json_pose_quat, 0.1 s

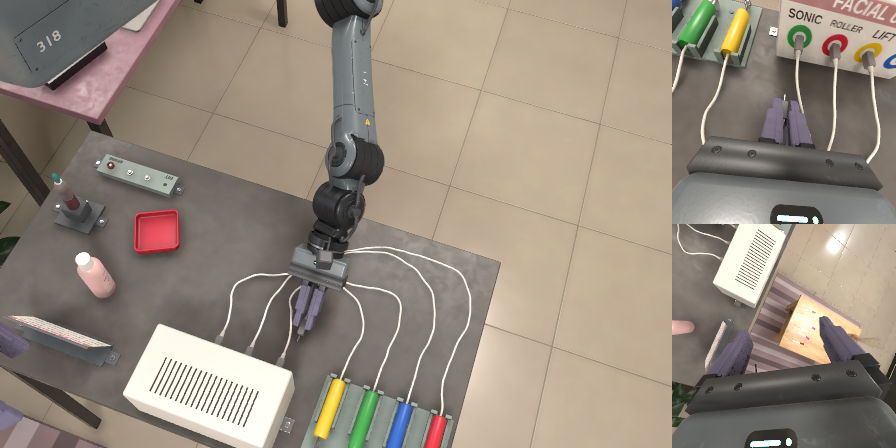R 344 -396 1025, 47 14 -87, 78 -53 34, 94. L 485 -33 728, 27 -75 -60, -94 -34 0, 11. Base. Camera 772 -318 1833, -29 37 -88, 77 64 2
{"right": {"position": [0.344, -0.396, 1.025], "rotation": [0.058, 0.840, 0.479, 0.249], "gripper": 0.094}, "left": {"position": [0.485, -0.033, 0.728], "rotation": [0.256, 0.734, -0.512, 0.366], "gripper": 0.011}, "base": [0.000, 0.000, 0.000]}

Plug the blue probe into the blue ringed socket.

{"left": {"position": [0.483, -0.034, 0.734], "gripper": 0.000}}
